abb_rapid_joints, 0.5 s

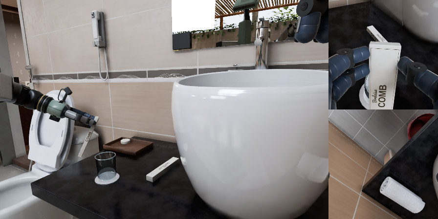R joints -22 108 192 0 -108 -68, 591 46 420, 0 0 -100, 0 100 0, 126, tips 0 -75 146, 12 74 147, -12 74 147. L joints 84 75 162 65 -82 0, 327 716 217, 89 -6 -45, 2 -98 19, 31, tips 0 25 145, 12 -23 147, -12 -23 146. Torso joints 614. Camera 407 -33 382, 24 95 -18, 97 -25 -3
T_ROB_R: MoveAbsJ [-21.7,108.1,192.5,0.0,-108.2,-68.4], vmax, fine, tool0;
T_ROB_R: g_MoveTo 126.1;
T_ROB_R: Set_thumb [0.0,-74.9,145.6];
T_ROB_R: Set_index [11.5,73.6,146.7];
T_ROB_R: Set_middle [-11.5,73.6,146.8];
T_ROB_L: MoveAbsJ [84.0,75.4,161.6,64.6,-81.8,-0.4], vmax, fine, tool0;
T_ROB_L: g_MoveTo 31.2;
T_ROB_L: Set_thumb [0.0,25.3,145.1];
T_ROB_L: Set_index [11.5,-22.8,146.5];
T_ROB_L: Set_middle [-11.5,-23.1,146.5];
Set_torso [614.1];

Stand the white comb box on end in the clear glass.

T_ROB_L: MoveAbsJ [82.6,69.5,208.7,83.8,-94.9,-20.9], vmax, fine, tool0;
T_ROB_L: g_MoveTo 16.5;
T_ROB_L: Set_thumb [0.0,16.8,142.4];
T_ROB_L: Set_index [11.5,-15.2,144.5];
T_ROB_L: Set_middle [-11.5,-16.4,144.7];
